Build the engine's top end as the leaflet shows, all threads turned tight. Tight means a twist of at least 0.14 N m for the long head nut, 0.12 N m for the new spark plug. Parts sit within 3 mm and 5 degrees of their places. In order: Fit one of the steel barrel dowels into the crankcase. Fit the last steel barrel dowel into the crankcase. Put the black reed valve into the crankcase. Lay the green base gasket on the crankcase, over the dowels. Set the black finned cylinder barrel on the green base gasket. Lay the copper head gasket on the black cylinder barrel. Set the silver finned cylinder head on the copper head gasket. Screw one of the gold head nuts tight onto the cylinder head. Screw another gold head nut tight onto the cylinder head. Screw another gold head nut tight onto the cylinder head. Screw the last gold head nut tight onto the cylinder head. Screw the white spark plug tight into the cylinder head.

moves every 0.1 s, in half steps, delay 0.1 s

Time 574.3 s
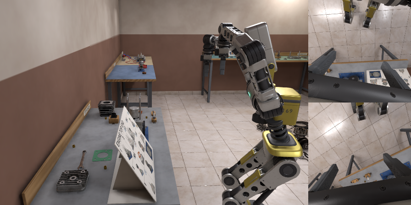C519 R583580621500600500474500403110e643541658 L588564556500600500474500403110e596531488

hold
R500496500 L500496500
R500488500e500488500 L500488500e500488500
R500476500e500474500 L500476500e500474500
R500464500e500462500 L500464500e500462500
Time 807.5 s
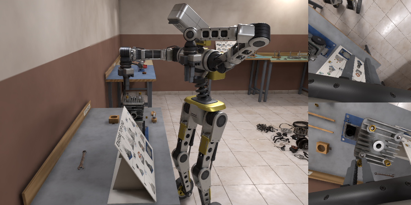C519 R458596585499600500552501415012e466553656 L539569524500600500549500413024e609514507

R501508498498500499500
hold
R500500500
hold
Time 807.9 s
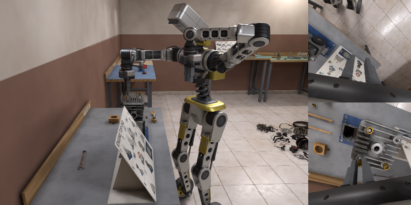C519 R459598584500600500552500415012e466554655 L539569524500600500549500413024e609514507

hold
hold
R502500501
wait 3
R500502500
R500504500500502500500
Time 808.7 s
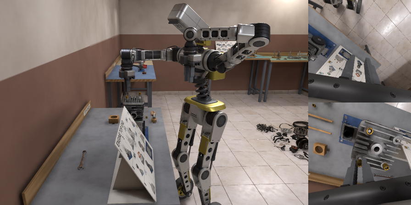C519 R459598585500600500552500415012e466555656 L539569524500600500549500413024e609514507

R502506501
R502508501
R500508500
R499508502
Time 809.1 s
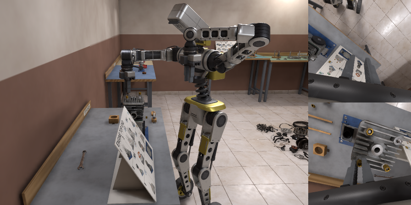C519 R459600585500600500551500414012e466555656 L539569524500600500549500413024e609514507

R500508500
R499508502
R499510502
R499512502
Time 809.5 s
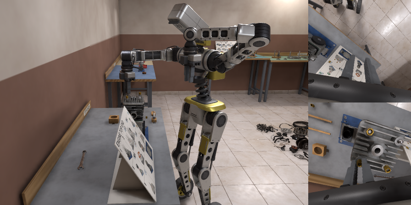C519 R459601585500600499551500414012e466556656 L539569524500600500549500413024e609514507

R499516502
R499520502
R498500499
hold
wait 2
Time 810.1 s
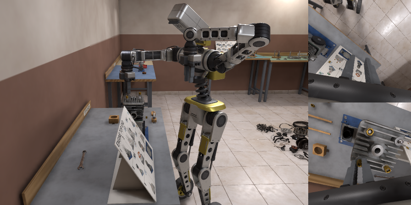C519 R459601585500600500551500414012e466556656 L539569524500600500549500413024e609514507

hold
hold
R500502500500546500500
R500502500500592500500
R500502500500612500500
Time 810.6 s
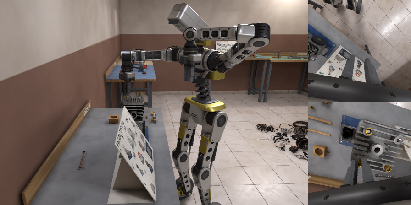C519 R459601585500600500541500409012e466556656 L539569524500600500549500413024e609514507

R500502500500614500500
R500502500500614500500
R500502500500614500500
R499502502500614500500
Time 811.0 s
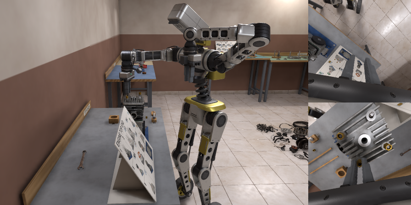C519 R459601584500600500460500408012e466556656 L539569524500600500549500413024e609514507

R499502502500614500500
R499502502500614500500
R499502502500614500500
R499502502500614500500
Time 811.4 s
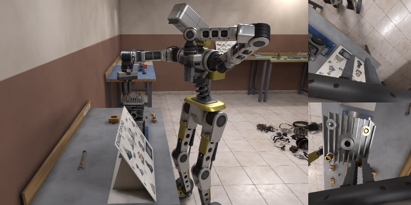C519 R459601584500600500405500468012e466557655 L539569524500600500549500413024e609514507

R500502500500614500500
R500502500500614500500
R502502501500614500500
R501502503500614500500
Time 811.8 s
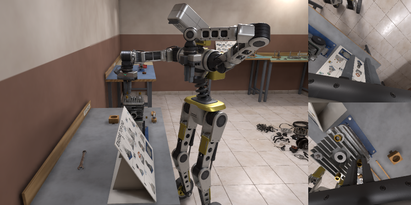C519 R459601584500600500412500548012e466558655 L539569524500600500549500413024e609514507

R502502501500614500500
R502502501500614500500
R502502501500614500500
R502502501501614498500
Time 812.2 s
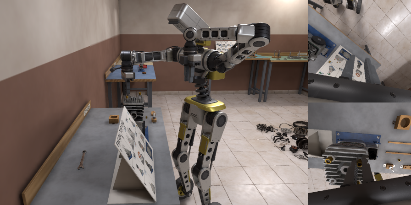C519 R459601584500600500477500597012e466559655 L539569524500600500549500413024e609514507

R502502501501614498500
R502502501502614501500
R502502501502612501500
R500502500500612500500
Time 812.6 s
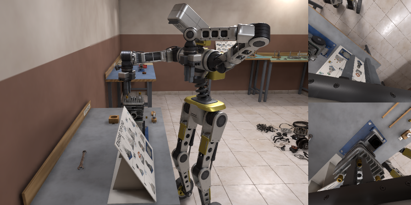C519 R459601585500600500557500582012e466560655 L539569524500600500549500413024e609514507

R500502500500606500500
R500502500500568500500
R500502500500526500500
hold
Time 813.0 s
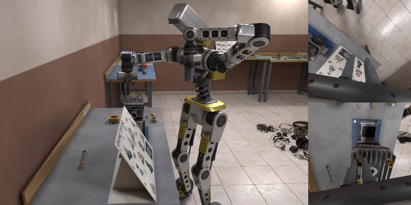C519 R459601585500600500596500527012e467561655 L539569524500600500549500413024e609514507

hold
R500502500500500500510
hold
hold
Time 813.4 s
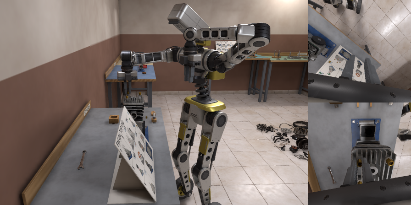C519 R459601585500600500597500524014e466561655 L539569524500600500549500413024e609514507

hold
R500498500500490500500
R500498500500450500500
R500500500500408500500
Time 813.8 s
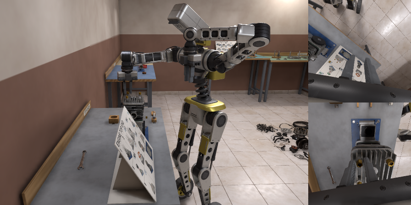C519 R459601585500600500596500527022e467561655 L539569524500600500549500413024e609514507

R500500500500386500500
R500500500501382498500
R500500500501380498500
R500500500498380499500
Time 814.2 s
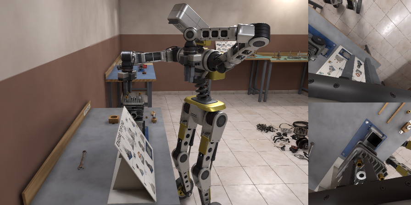C519 R459601585500600501552500585022e466560655 L539569524500600500549500413024e609514507

R500500500498380499500
R500500500500382500500
R500500500500382500500
R500500500500380500500
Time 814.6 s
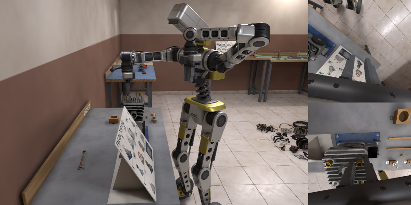C519 R459601585500600500468500595022e466559655 L539569524500600500549500413024e609514507

R500500500500380500500
R500500500500380500500
R500500500498380499500
R500500500498380499500
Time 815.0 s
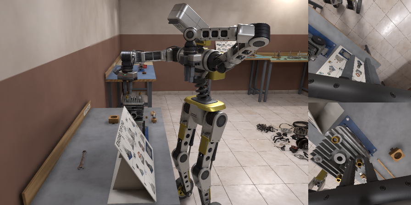C519 R459601585500600501407500536022e466558655 L539569524500600500549500413024e609514507

R500500500500382500500
R500500500500382500500
R501500498500380500500
R500500500500380500500
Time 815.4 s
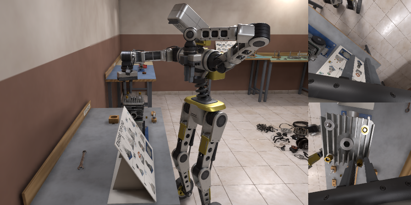C519 R459601585500600500412500452022e466557656 L539569524500600500549500413024e609514507

R500500500500380500500
R500500500501382498500
R500500500501382498500
R500500500500380500500
